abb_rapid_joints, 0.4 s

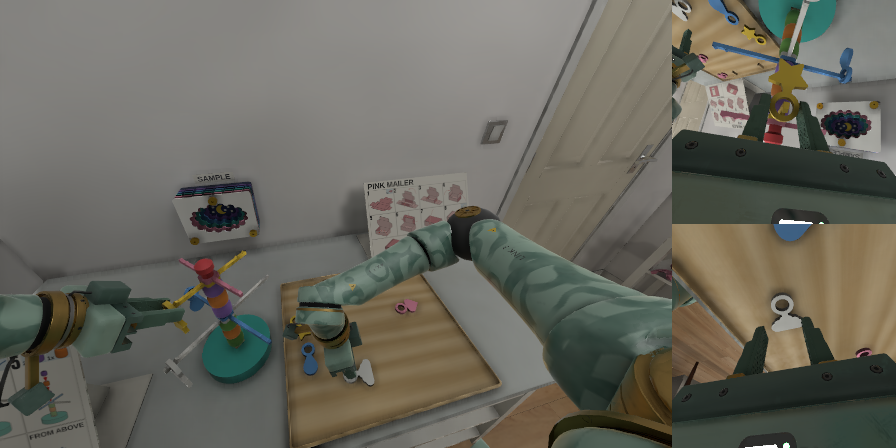R joints 83 36 -107 116 -141 107 -20, 352 -183 78, -8 -25 -97, 94 -33 0, 42. L joints 77 52 -73 120 -123 62 -6, 490 100 267, 39 -59 -71, 83 55 0, 32. Torso joints 361. Base. Head -27 34. Camera 136 -41 616, 73 -38 -57, -46 -89 0
T_ROB_R: MoveAbsJ [82.7,35.7,-106.6,115.9,-141.4,106.9,-20.3], vmax, fine, tool0;
T_ROB_R: g_MoveTo 41.9;
T_ROB_L: MoveAbsJ [77.1,52.0,-72.6,119.5,-123.4,62.2,-5.9], vmax, fine, tool0;
T_ROB_L: g_MoveTo 32.4;
Set_torso [361.3];
Set_base [0.0,0.0,0.0];
Set_head [-27.4,34.4];

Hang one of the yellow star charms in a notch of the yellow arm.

T_ROB_L: MoveAbsJ [76.4,51.8,-72.8,119.2,-124.0,61.5,-5.7], vmax, fine, tool0;
T_ROB_L: g_MoveTo 0.1;
Set_base [0.0,0.1,0.0];
